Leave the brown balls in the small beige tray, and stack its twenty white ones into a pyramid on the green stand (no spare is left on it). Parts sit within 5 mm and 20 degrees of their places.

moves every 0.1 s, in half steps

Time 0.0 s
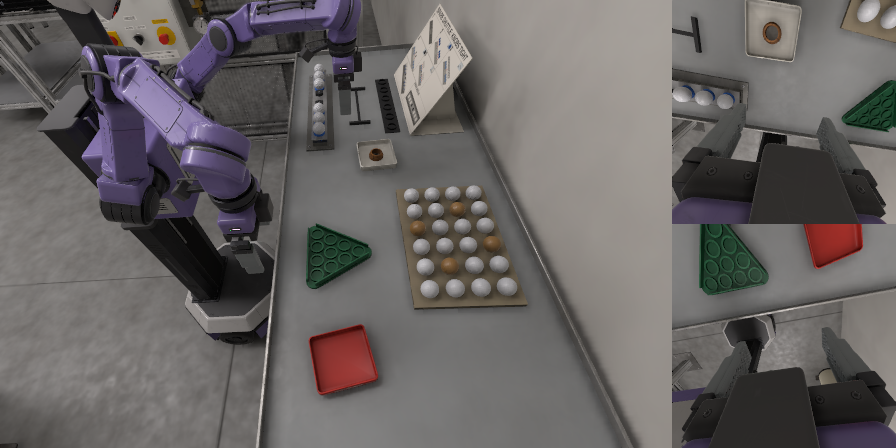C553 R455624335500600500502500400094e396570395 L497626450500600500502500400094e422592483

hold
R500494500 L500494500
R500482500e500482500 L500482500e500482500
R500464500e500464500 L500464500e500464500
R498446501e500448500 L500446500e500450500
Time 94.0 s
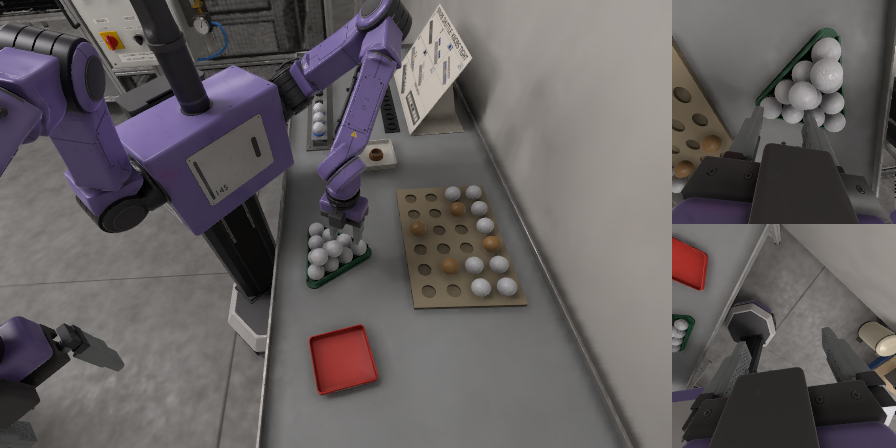C553 R413605270500600500433500426094e406548354 L497661365500600499409500542052e520573437

L632508527502482499500e533534560
L637518527502482499500
L637522527502482499500
L638524527502482499500
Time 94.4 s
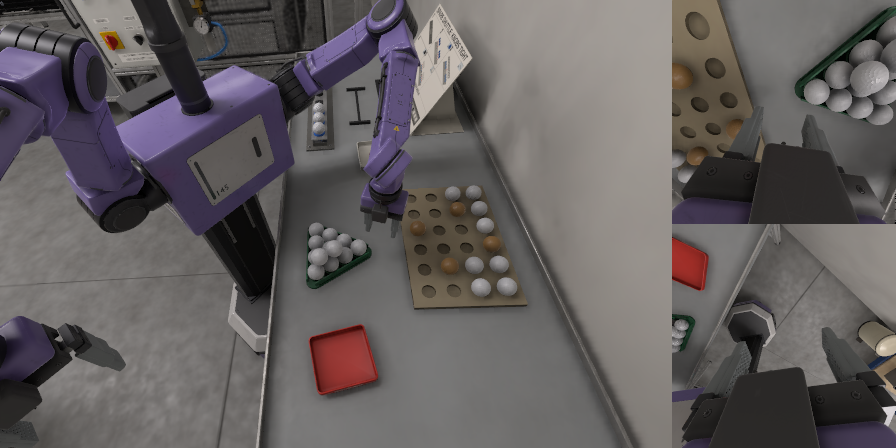C553 R414605270500600500433500426094e406548354 L519664369499600500406499533052e525578447

L639524528499482498500
L639524528499482498500e519536529
L639522528499482498500e519538522
L637522529502482499500e518538512
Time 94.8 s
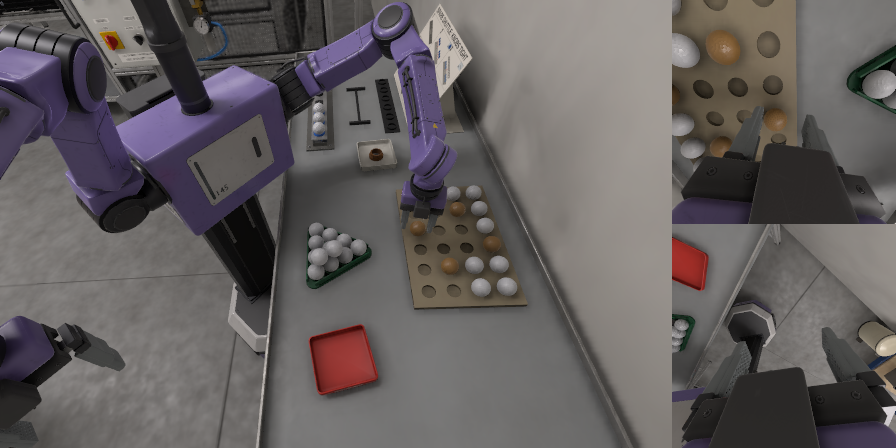C553 R414605271500600500433500426094e406548354 L542667374499600500403499523052e528584452

L637522527501482497500e516536502
L637522527501480497500
L638520527499480498500
L638518525499482498500
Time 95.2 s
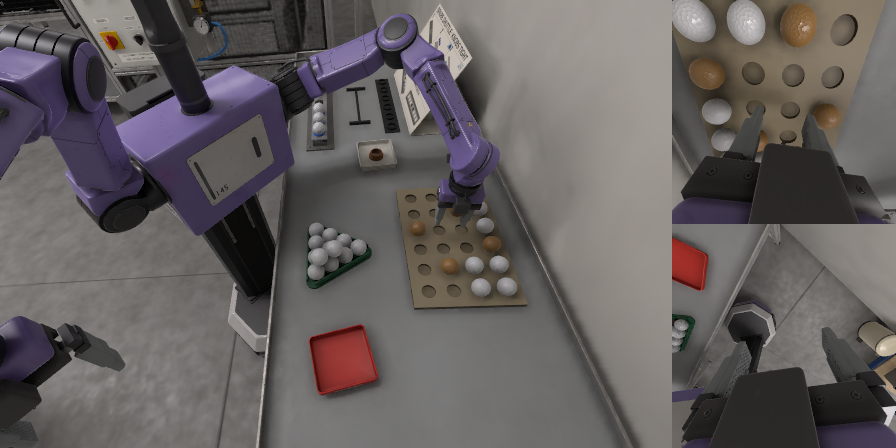C553 R413605270500600500433500426094e406548354 L564671378499600500401499512052e531590452

L633516525499482498500
L624514524499482498500
L603510520499484498500
L578506514499488498500
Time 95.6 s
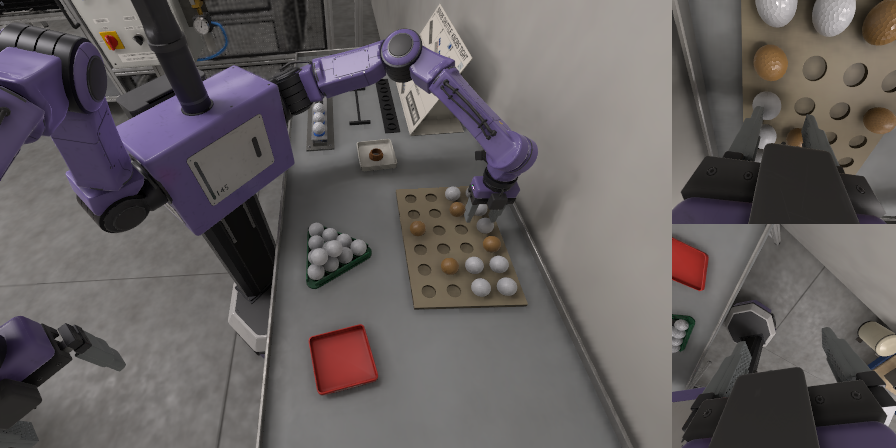C553 R414605270500600500433500426094e406548354 L584673383499600500400499503052e533595446

L547504508501492497500
hold
L508500499
hold
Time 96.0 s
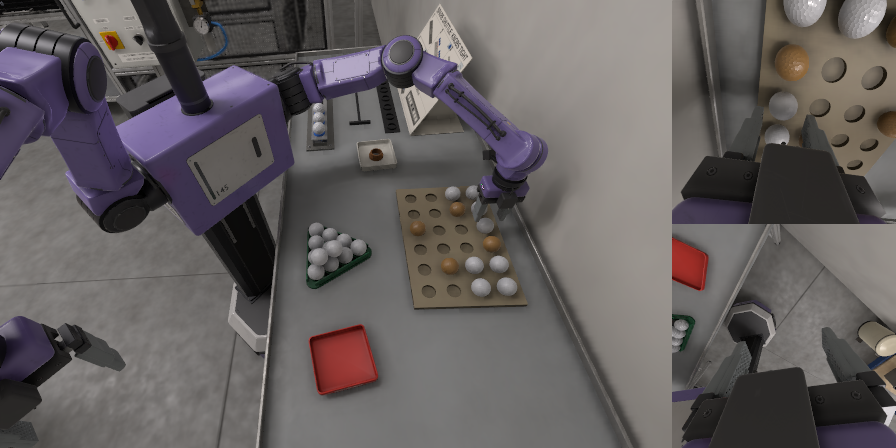C553 R413605270500600500433500426094e406548354 L588674383500600500400500500052e533598443

hold
hold
L500520500e503514503
L501540502
L501550502
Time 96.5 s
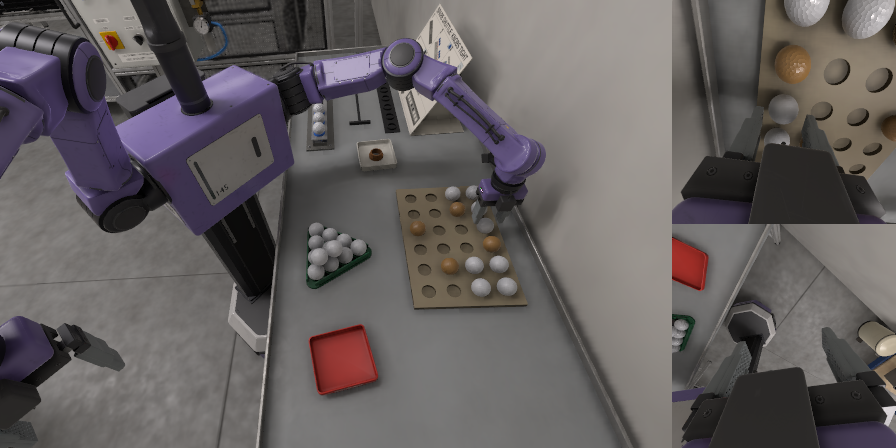C553 R413605270500600500433500426094e406548354 L588677383500600500400500500052e533599443

L503544501
L500532500
L500520500
hold
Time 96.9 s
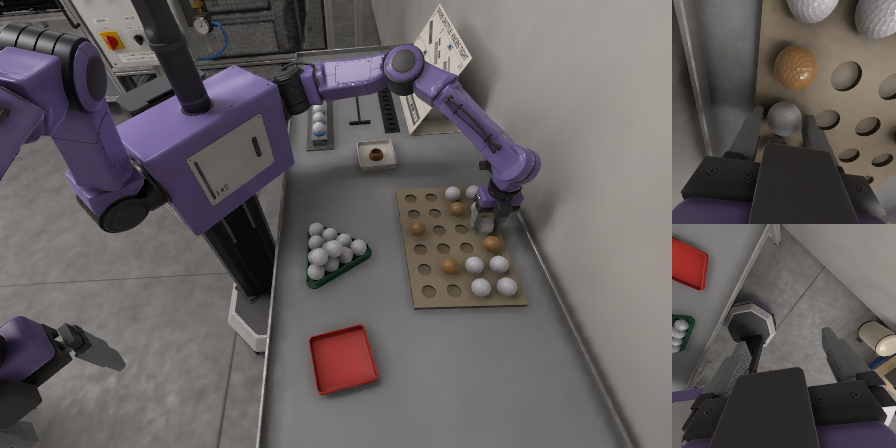C553 R414605270500600500433500426094e406548354 L588682383500600500400500500052e534602442

L500504500500500500460
L500500500500500500460
L500498500498500501460
hold
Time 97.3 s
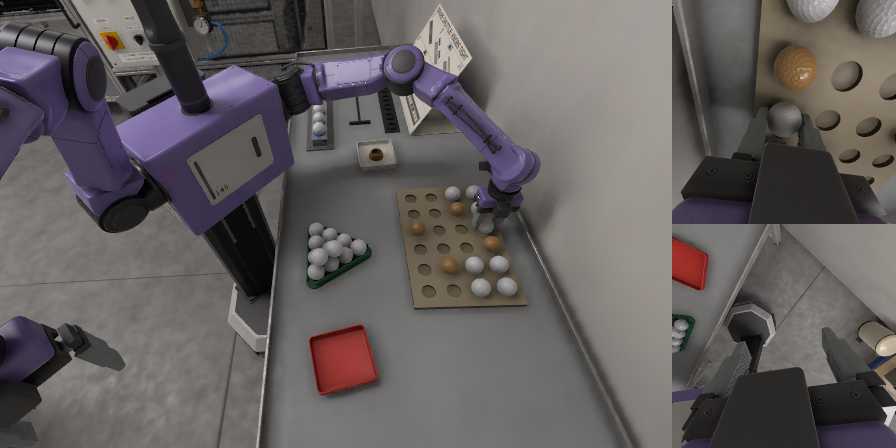C553 R413605270500600500433500426094e406548354 L588683383500600500400500500041e534602442

L500492500
L500470500
L496444500
L479420496502494499500
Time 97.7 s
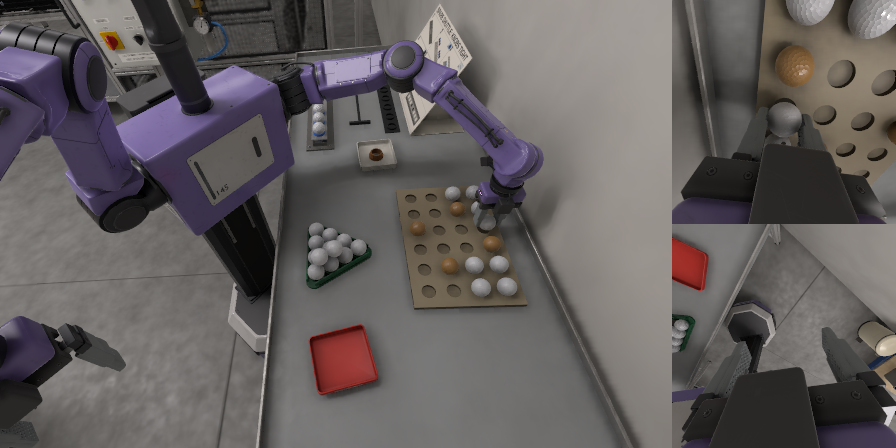C553 R414605270500600500433500426094e406548354 L588677383500600499400500500041e534600443

L454410494502488499500
L419422490500484500500e484440544
L390442487500482500500e482442549
L371466485501482502500e482452547
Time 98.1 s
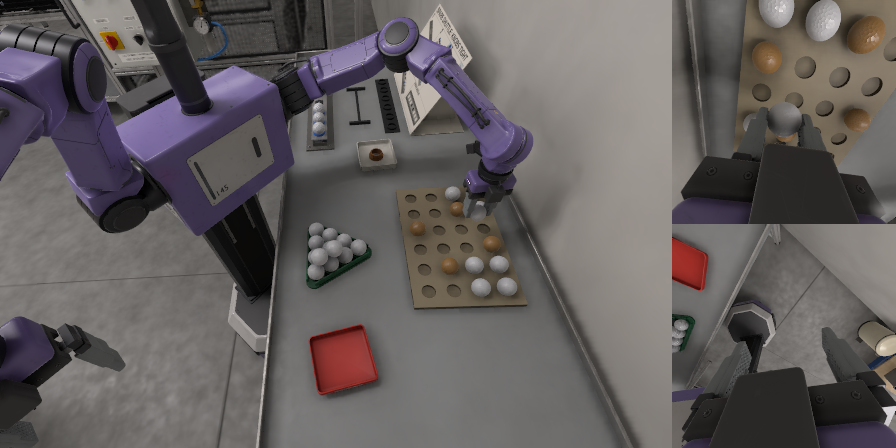C553 R413605270500600500433500426094e406548354 L575665381501600500400501491041e531591449

L361480482501482502500
L359488481501482502500
L359490481501482502500
L357490482501482502500e478458510
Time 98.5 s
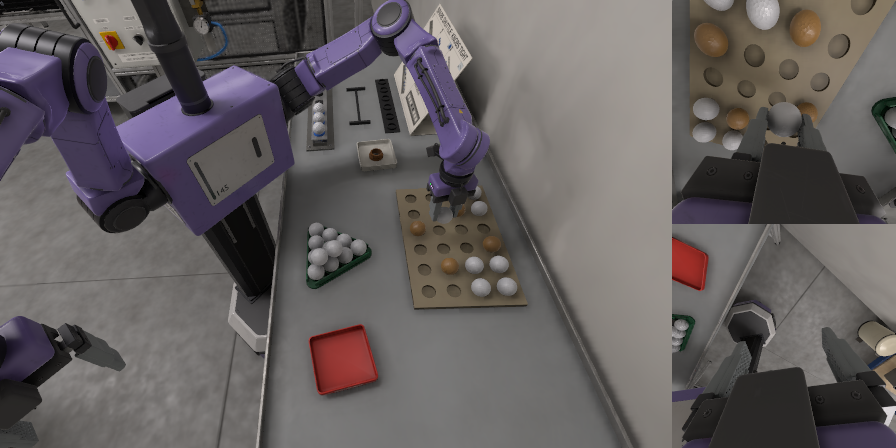C553 R414605270500600500433500426094e406548354 L553663378501600500402501481041e528583454

L357490482501482502500e478460501
L358490484501482502500
L359490483501482502500
L359490481499482503500
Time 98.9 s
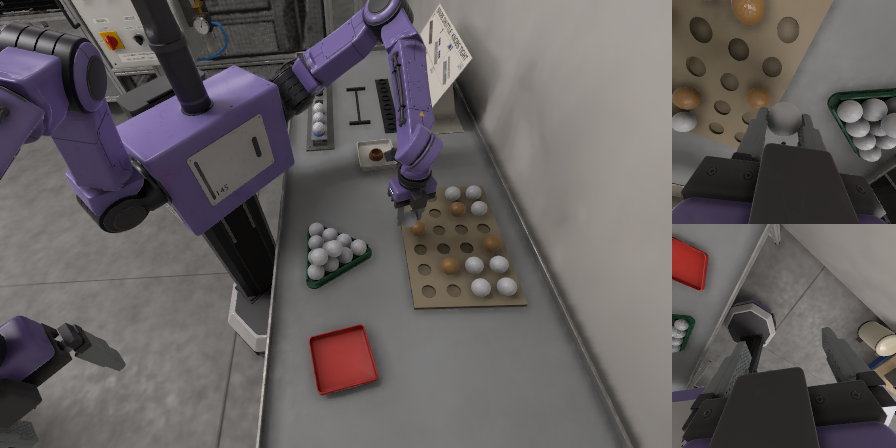C553 R414605271500600500433500426094e406548354 L530661375501600500404501471041e524576454

L357490482499482503500e467454471
L357490482501482502500e464456463
L358490484501482502500e461456456
L358494484501482502500e456456449
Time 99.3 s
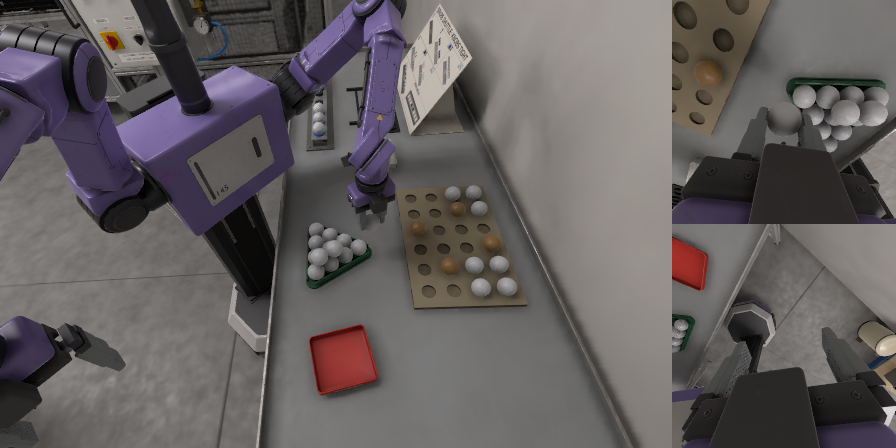C553 R413605270500600500433500426094e406548354 L507660372501600500408501462041e518568448

L358498484501482502500e451456443
L363502482499482503500e448460437
L371504485499482503500e447464438
L391506487499484503500e452472447
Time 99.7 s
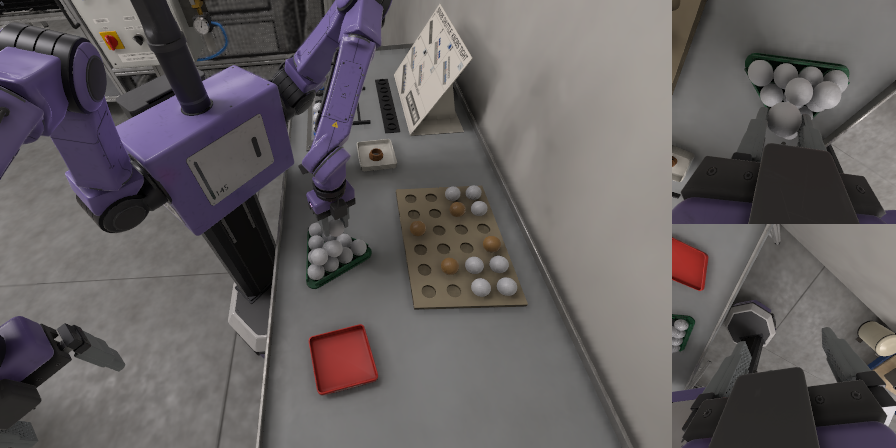C553 R413605270500600500433500426094e406548354 L485660370500600500412500452041e510561438

L417506491501486502500e460482459
L449504494e475490474
Le488496488
L491500500
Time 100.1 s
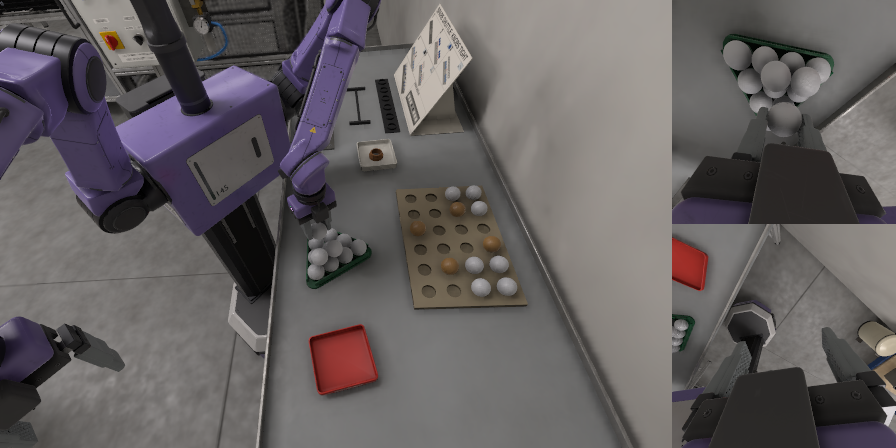C553 R413605270500600500433500426094e406548354 L477660369500600500414500448041e504559433

hold
hold
hold
L497526499
L496552500497500499500
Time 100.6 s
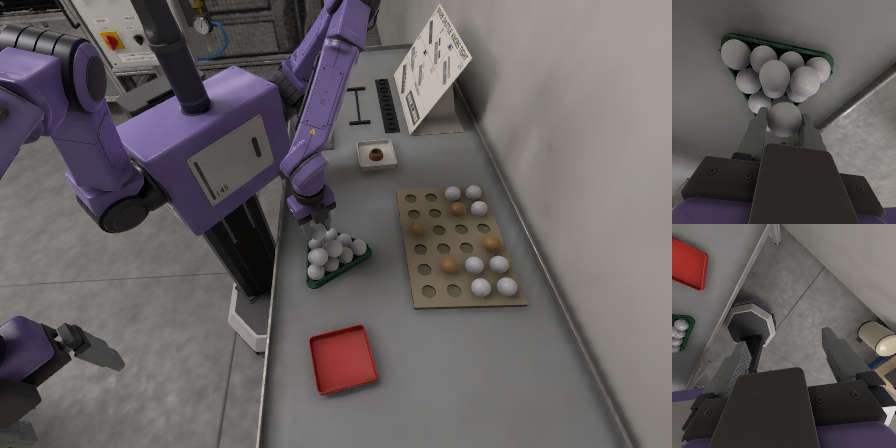C553 R413604271500600500433500426094e406548354 L477662368500600500415500448041e504559432

L497564499e501516458
L497558499
L500540500
L500526500500500500500
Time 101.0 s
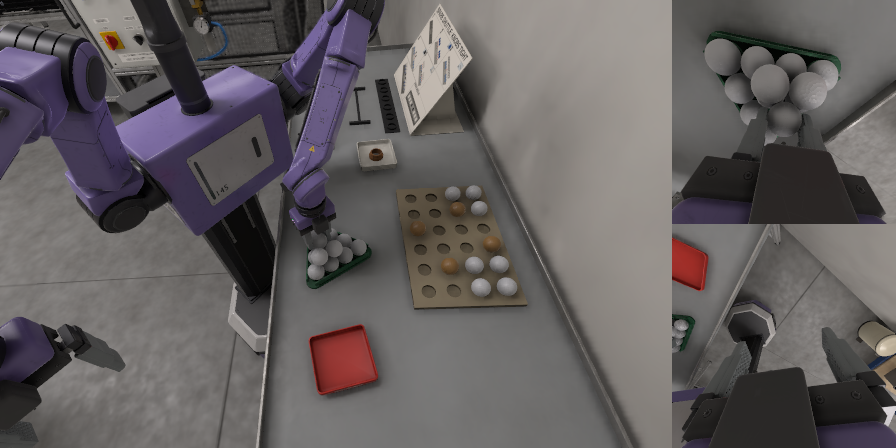C553 R413605270500600500433500426094e406548354 L476671368500600500414500448041e504561426

L500514500
L500506500500500500511
hold
hold
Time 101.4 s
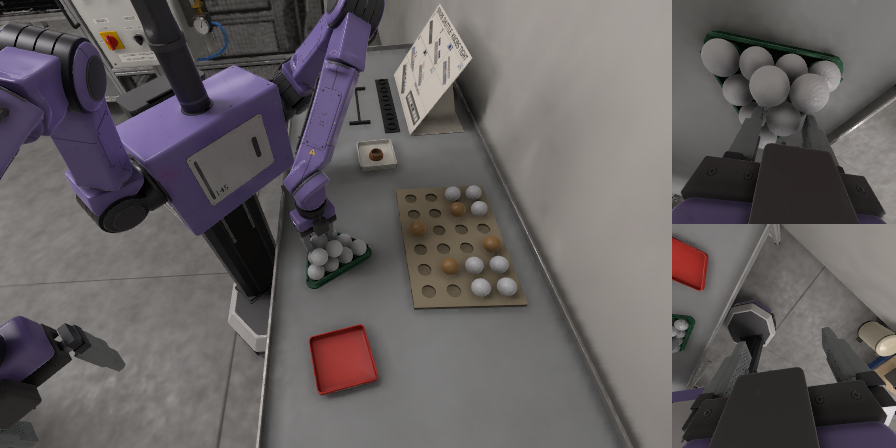C553 R413605270500600500433500426094e406548354 L476673368500600500414500448052e504562425

hold
L500496500
L500474500
L504450498
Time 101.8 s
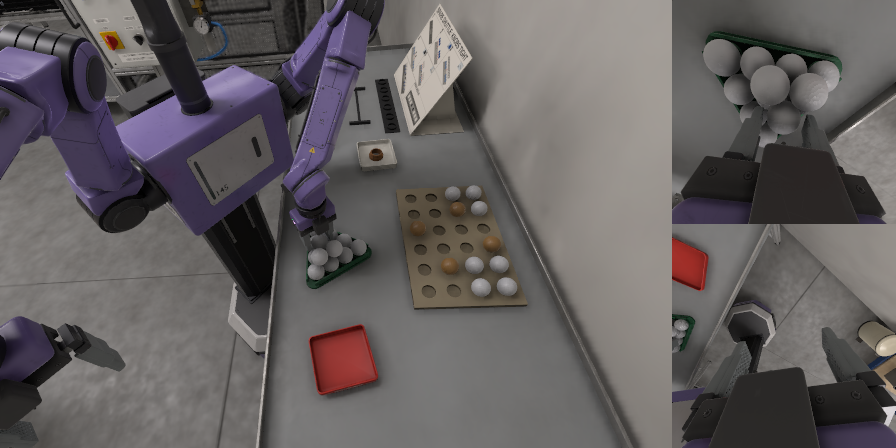C553 R413605270500600500433500426094e406548354 L476671368500600499414500448052e504561425

L525434493499498498500
L553434486e518496551
L585456476497496497500e530512539
L610482467497496497500e541526524
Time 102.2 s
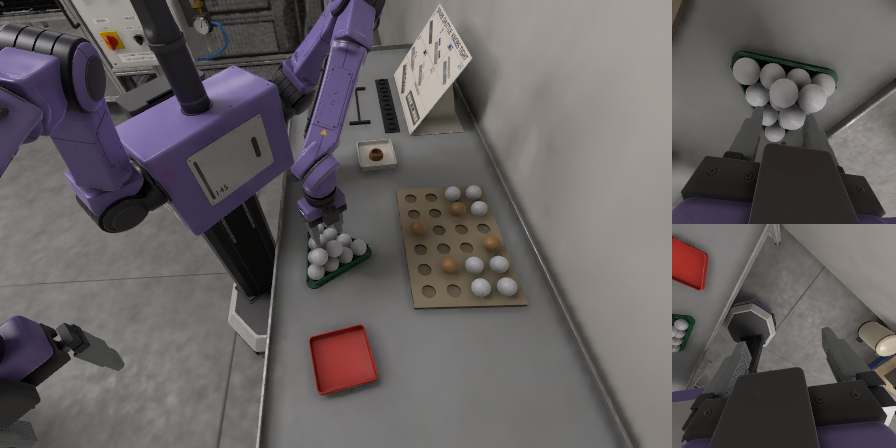C553 R413604271500600500433500426094e406548354 L485661366501600498415500447052e506560433

L625506462497496497500e543534507
L631516460498496496500e540538498
L631520460496496495500e539540494
L631520460496496495500e537542490
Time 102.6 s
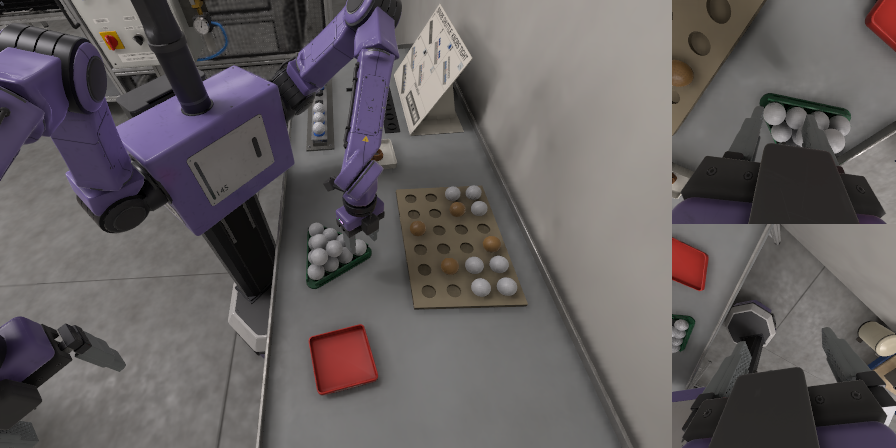C553 R414605270500600500433500426094e406548354 L506663359502600497416500445052e513566434

L631520460496496495500e536544487
L631522460496496495500e534548483
L631522460496496495500e531550480
L631522460496496495500e529552476
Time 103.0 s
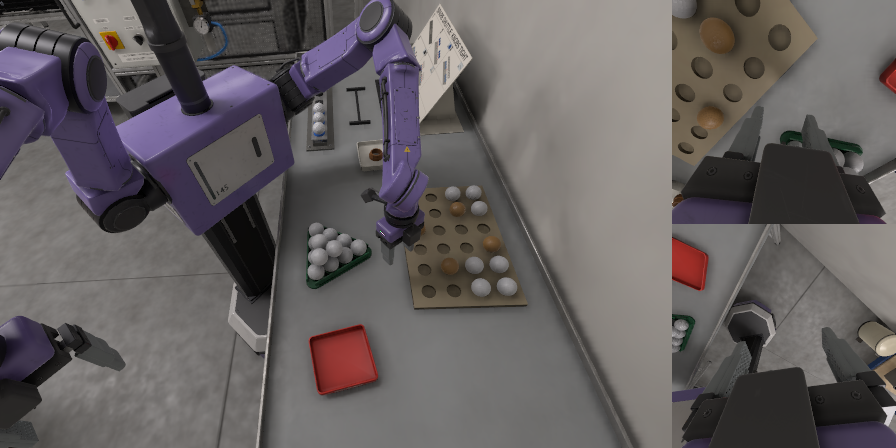C553 R414605270500600500433500426094e406548354 L528667352504600495418500443052e519574431

L631522460495496493500e525554474
L631520460495496493500e523558468
L631520460495496493500e521562463
L630518458496496495500e514566457
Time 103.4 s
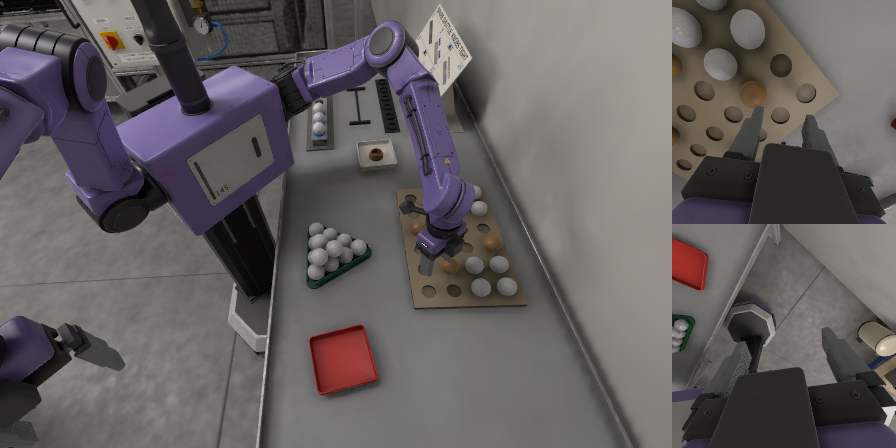C553 R413604270500600500433500426094e406548354 L549670346507600493419501441052e523583426

L626516460496496495500e510570452
L617514462494496496500e505572452
L597510468
L575506476496498495500
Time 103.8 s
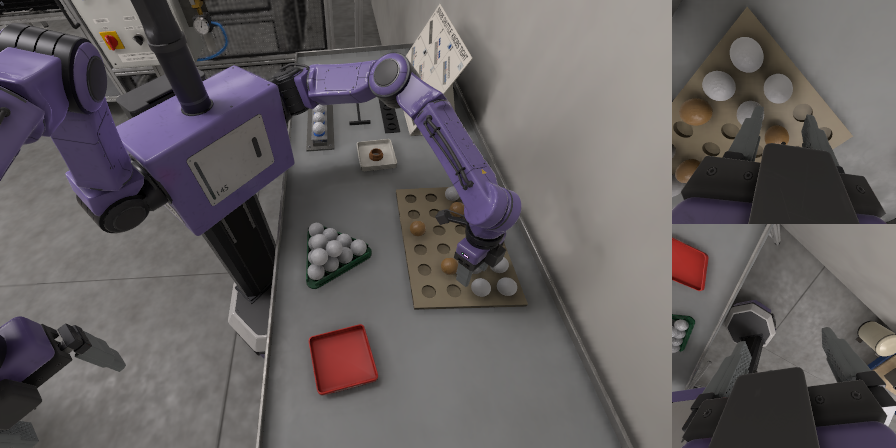C553 R414605270500600500433500426094e406548354 L568672341508599491420501440052e525595418

L544504485
L520502491
hold
hold
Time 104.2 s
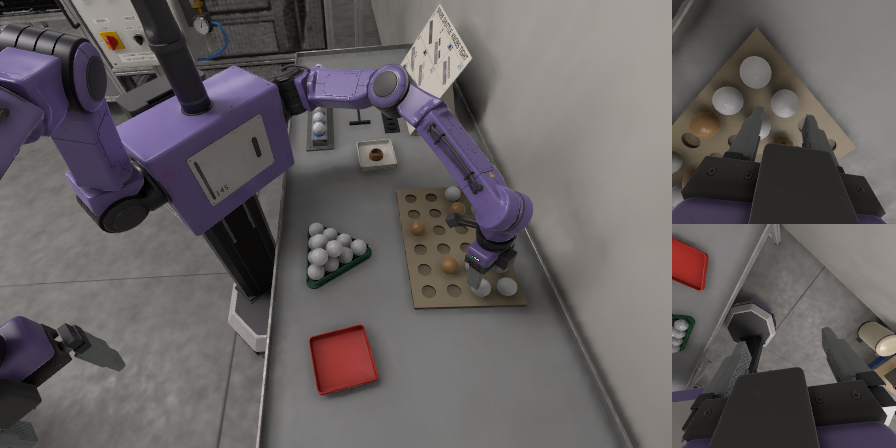C553 R413605270500600500433500426094e406548354 L571672339509599490420502440052e524599415

hold
L504522494
L505544491
L505558491
L505552491
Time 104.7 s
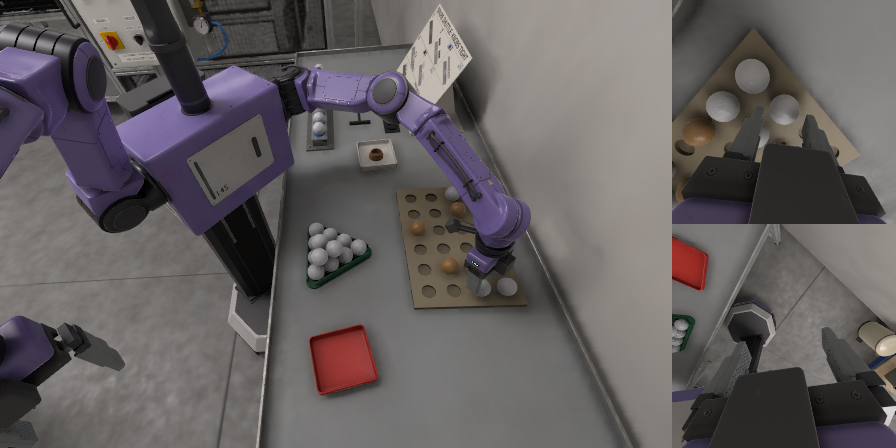C553 R413605270500600500433500426094e406548354 L572678338510599490420502440052e524603413

L505536496
L503522497
hold
L499506498499498498460
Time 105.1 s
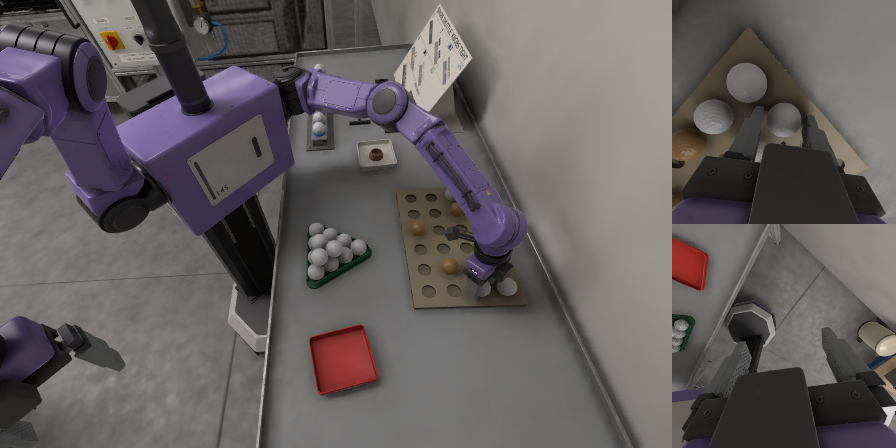C553 R413605270500600500433500426094e406548354 L573683338510599490420502440052e523606411

L500502500500498500460
L500498500500500500460
L500498500500500500490
L500492500500500500490
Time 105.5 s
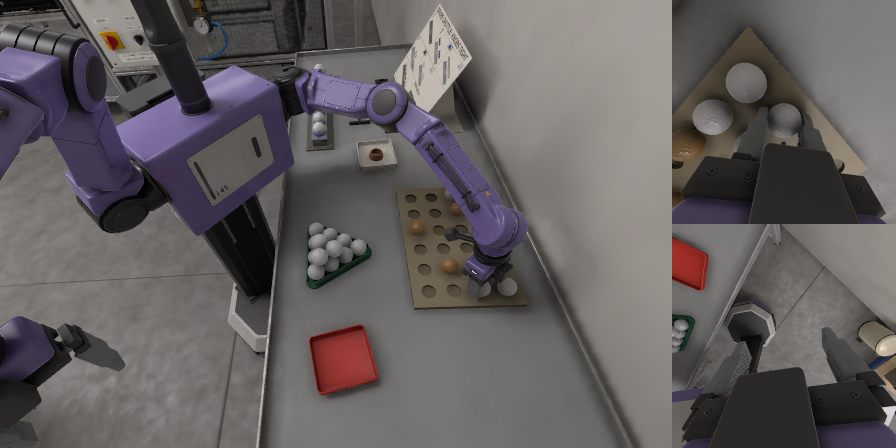C553 R413605270500600500433500426094e406548354 L573683337510599490421502439041e523606411

L498468501500500500490
L495442502500502500500
L478416510502514499500
L454408520504530500500e508426549
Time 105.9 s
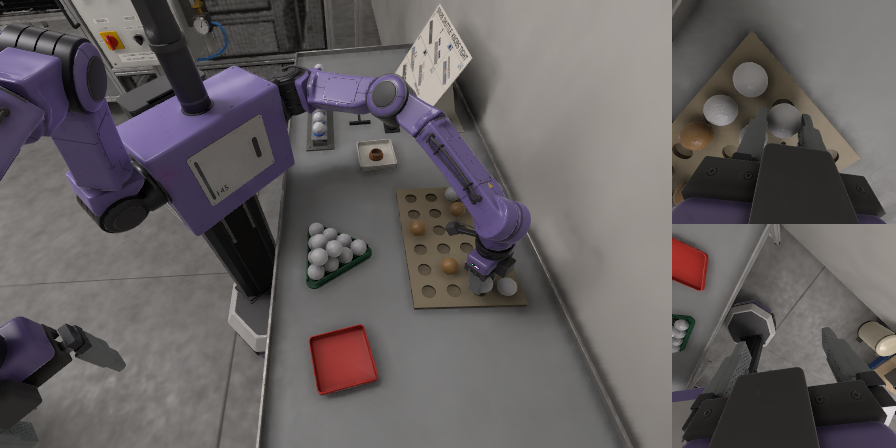C553 R414605270500600500433500426094e406548354 L572677338510599490420502440041e523601413

L421420535507540501500e511416569
L394442547509546500500e509418579
L374464556509546500500e504424579
L366478557510548502500e500438574
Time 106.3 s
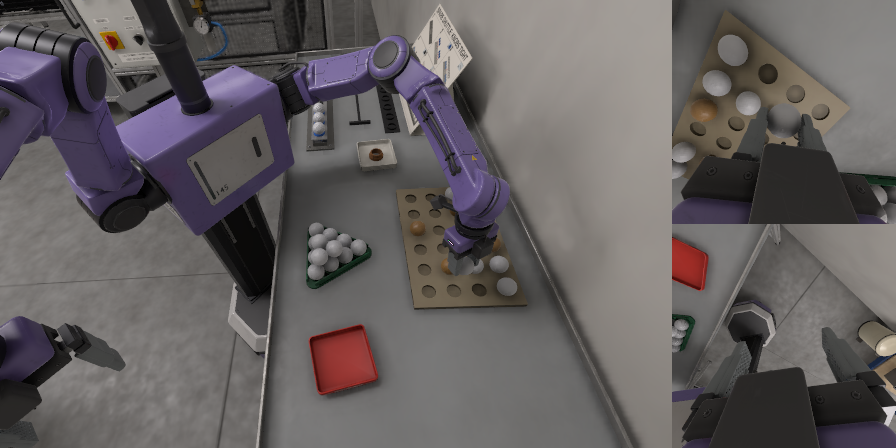C553 R414605270500600500433500426094e406548354 L557665344509599491408505461041e525587425

L362484559510548502500e497448567
L362488559508548503500
L362488559508548503500
L362488559508548503500
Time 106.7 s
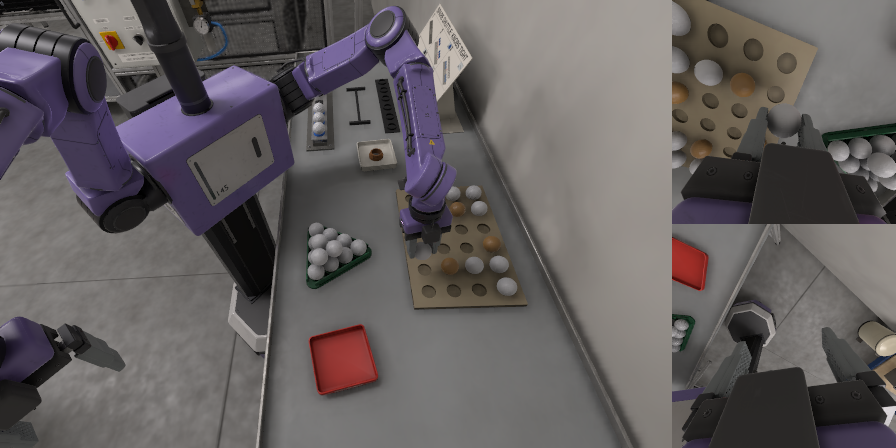C553 R413605270500600500433500426094e406548354 L535662353506600493401505487041e524579436

L362486559508548503500e490470542
L362488559508548503500e492476536
L364492558508548503500e493482529
L364496558508548503500e489482520
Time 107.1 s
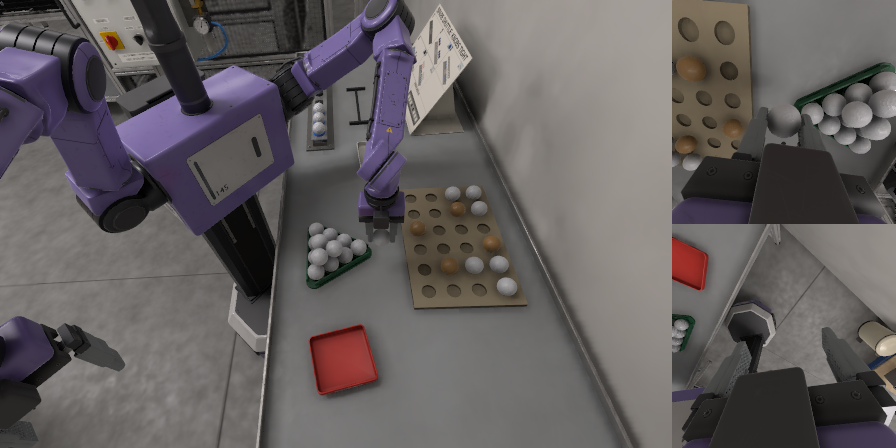C553 R413605270500600500433500426094e406548354 L513660362504600496401505514041e522574442

L368500558507548506500e490484511
L375502555507546506500e491486504
L397504545506542504500e495492498
L421506535504534505500
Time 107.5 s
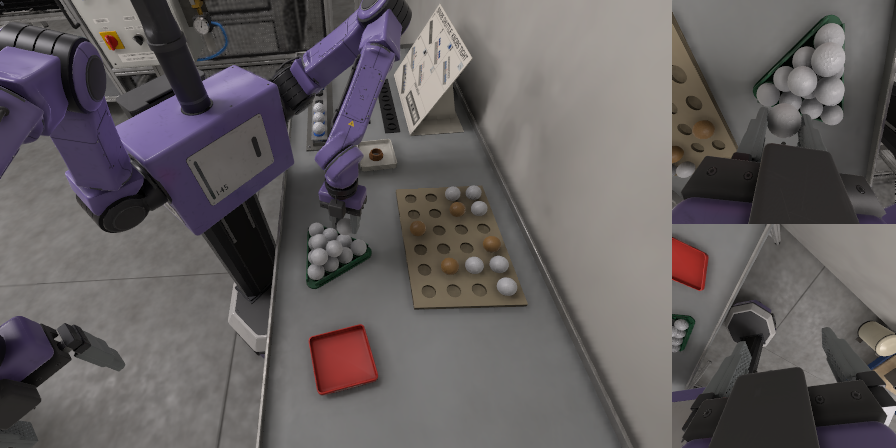C553 R413605270500600500433500426094e406548354 L493660371502600499408502539041e520571443

L452504521503522503500
hold
hold
hold
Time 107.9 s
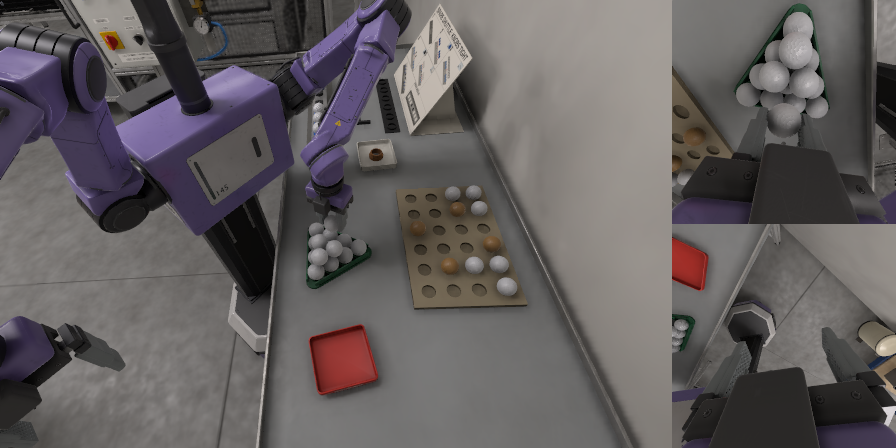C553 R414605270500600500433500426094e406548354 L487661374500600500412500548041e520571443

hold
L500526500
L500552500
L500564500
L500556500
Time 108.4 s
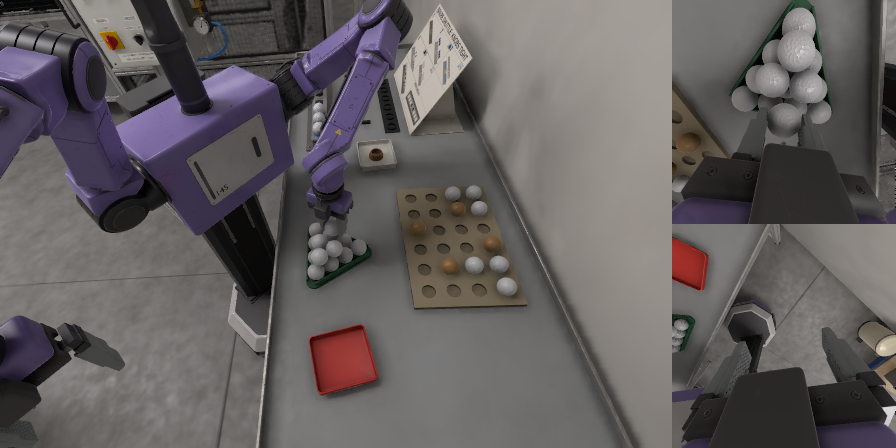C553 R413605271500600500433500426094e406548354 L487667374500600500412500548041e521573440

L500538500
L498524501
L498512501
L498506501500500500511
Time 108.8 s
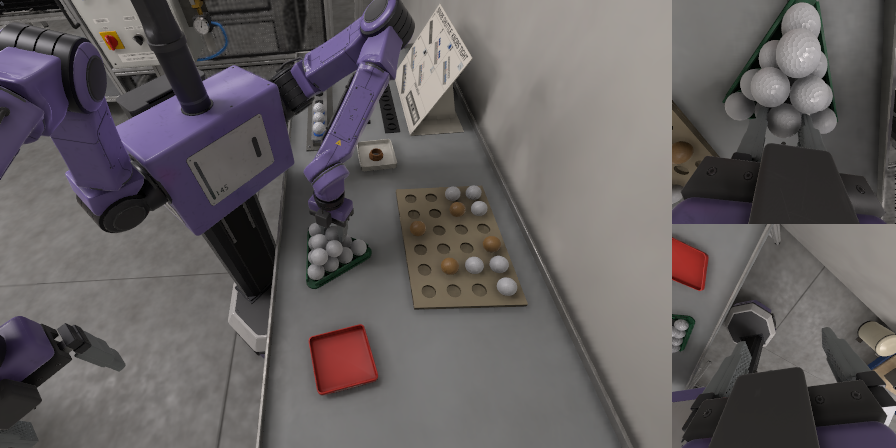C553 R413605270500600500433500426094e406548354 L487672374500600500412500548041e521575437

L500504500
L500502500e505508502
hold
L500494500
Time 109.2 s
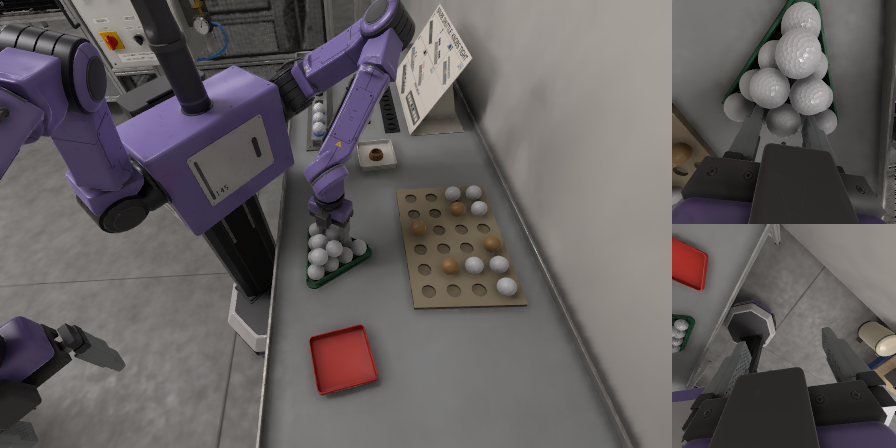C553 R413605270500600500433500426094e406548354 L486673374500600500412500548052e522575437

L500472500
L505446502500498500500
L528432514500486500500
L559436529500472500500
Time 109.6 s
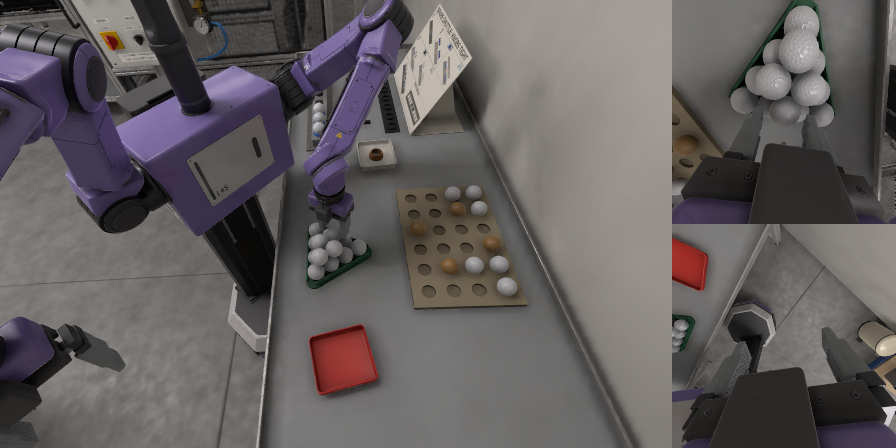C553 R413605270500600500433500426094e406548354 L488666374500600500411500546052e521573441

L591462543500460500500e510504596
L615490552500454500500e517524599
L626512558500452500500
L631522560500452500500
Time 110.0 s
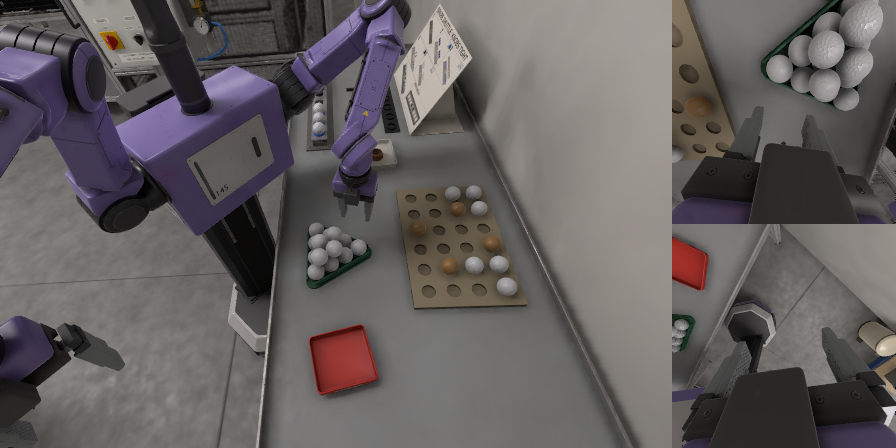C553 R413604271500600500433500426094e406548354 L504662382500600499403500524052e523575457

L631526560502452499500
L631526560502452499500e509544575
L631528560502452499500e506546569
L634528561502452499500e505546561
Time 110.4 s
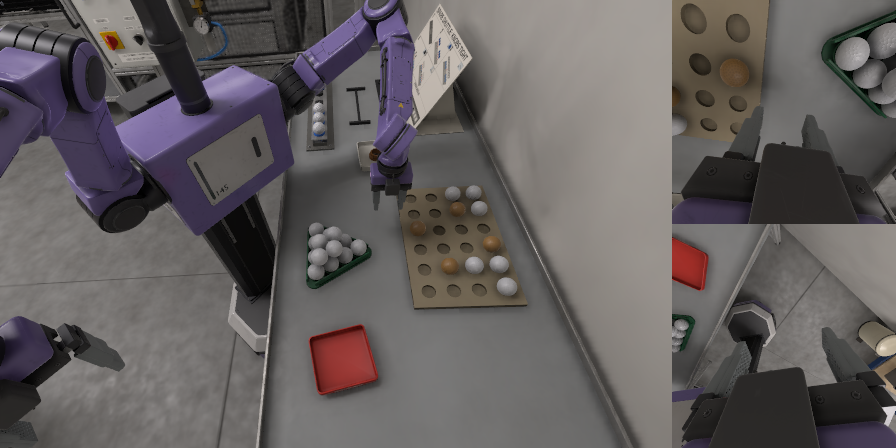C553 R413605270500600500433500426094e406548354 L522665390499600499400499501052e524582470

L634528561502452499500
L634526561502452499500
L632524562501452497500
L632522562501452497500e503528521
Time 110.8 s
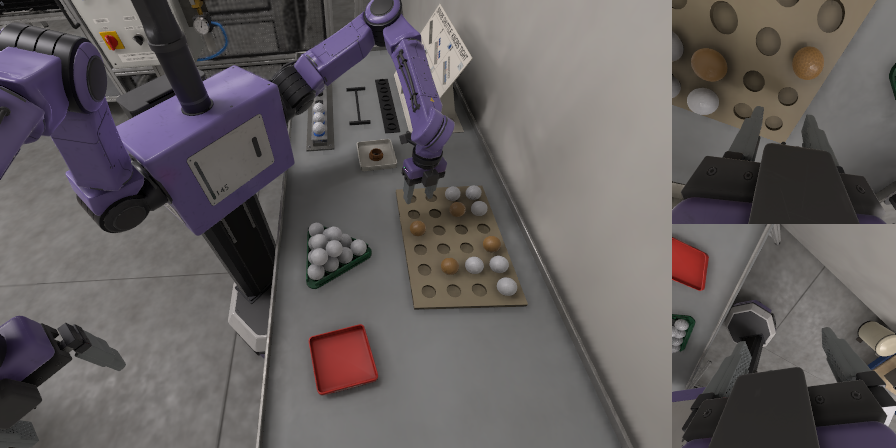C553 R414605271500600500433500426094e406548354 L544670400499600499403499474052e525588477

L630520561501452497500e505524511
L622518558502454499500e507520501
L602514549502458499500e507510495
L578510538502466499500e508508492
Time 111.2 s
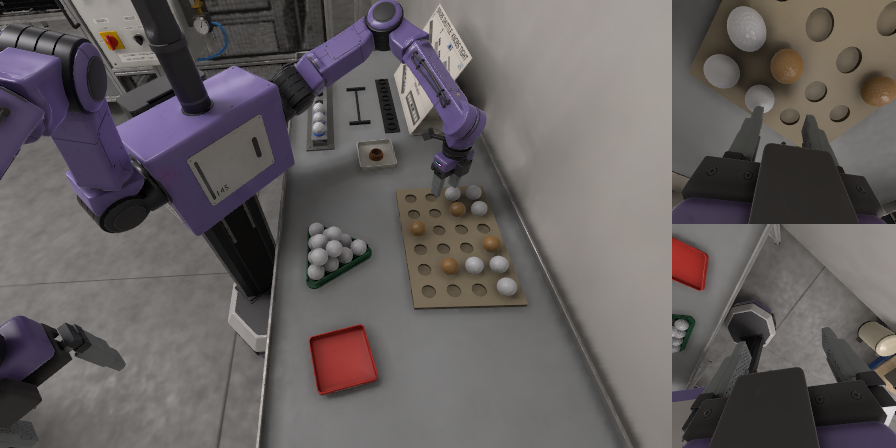C553 R414604271500600500433500426094e406548354 L566673410499600499415499447052e526591479

L547504523501478497500
L525502511
hold
hold
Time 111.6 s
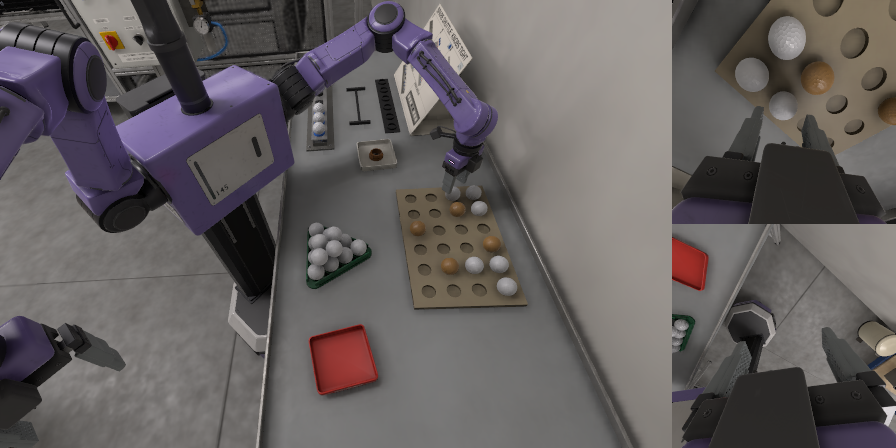C553 R413605270500600500433500426094e406548354 L572673413500600500420500439052e526592478

hold
hold
L500520500
L500540500
L498550501
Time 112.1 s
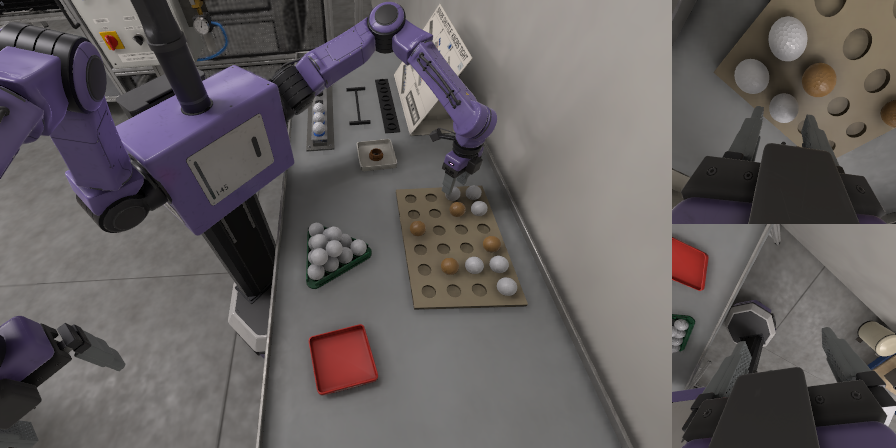C553 R413605271500600500433500426094e406548354 L572676413500600500420500439052e527592477

L500546500
L500532500
L500520500
hold
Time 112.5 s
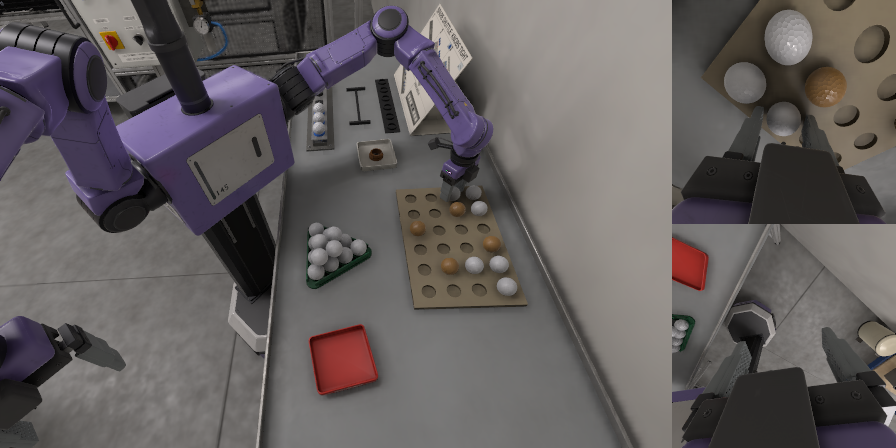C553 R414605270500600500433500426094e406548354 L572682413500600500420500439052e528594476

L500504500500500500460
L500500500500500500460
L500498500500500500460
L500498500500500500490
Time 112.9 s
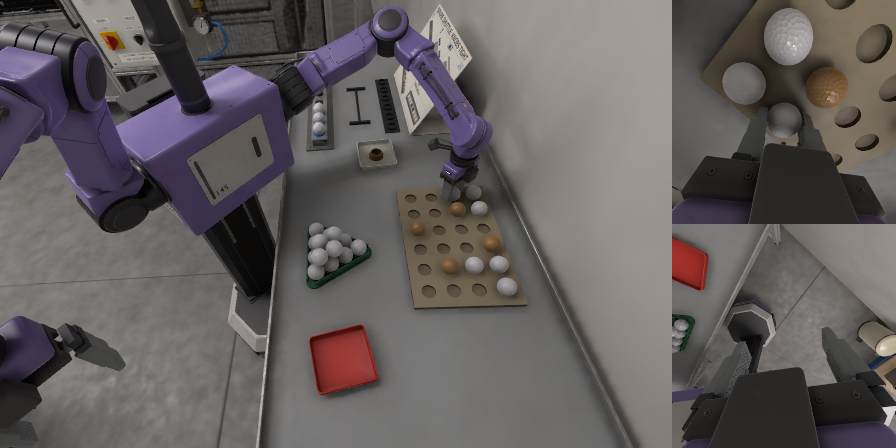C553 R413605270500600500433500426094e406548354 L572683413500600500420500440041e528594476

L500492500500500500490
L500470500500500500490
L497444499
L479420492e484482522
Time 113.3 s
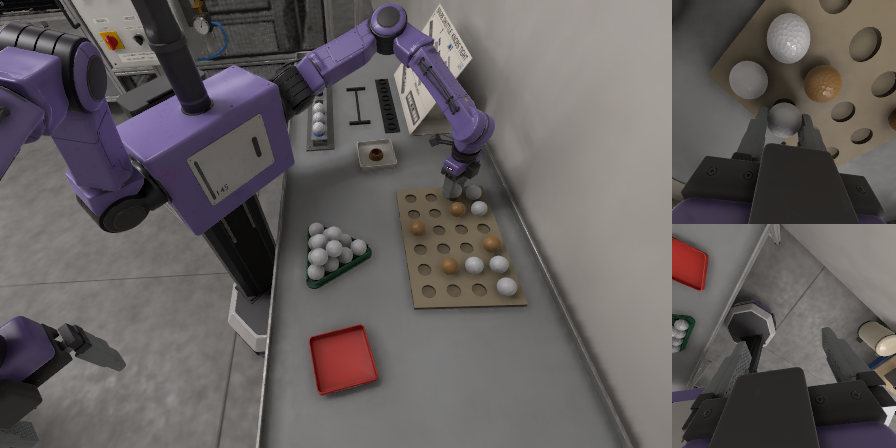C553 R414605270500600500433500426094e406548354 L572677413500600500420500439041e527593476

L454408485500502500500e480476524
L421422474e478474525
L393442464501504502500e479472518
L375466459501504502500
